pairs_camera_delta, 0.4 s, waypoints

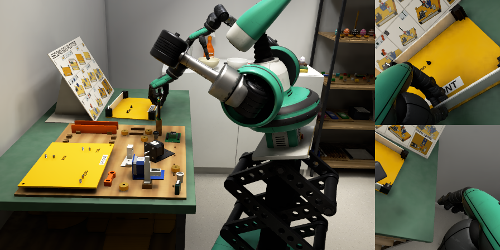R 37 -319 1639, -3 92 38, -95 -14 26, 96, tips 15 -12 123, 21 106 124, 4 106 125, -13 107 122, -28 104 102. L -122 -94 1518, -3 94 35, 100 5 -5, 2, tips 15 -37 125, 24 -54 126, 7 -55 125, -10 -43 56, -22 -42 51. Base. Camera 1378, 3 -92 -38

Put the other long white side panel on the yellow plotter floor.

R: position x=+0 y=+0 z=+0 | L: position x=+0 y=+0 z=+0 grip=+13 thumb thumb_x=+0 thumb_y=+6 thumb_z=+0 index index_x=+0 index_y=-8 index_z=+0 middle middle_x=+0 middle_y=-7 middle_z=+0 ring ring_x=+0 ring_y=+2 ring_z=+4 little little_x=+0 little_y=+1 little_z=+3 | base forward=+0 left=+0 turn_left=+0.0
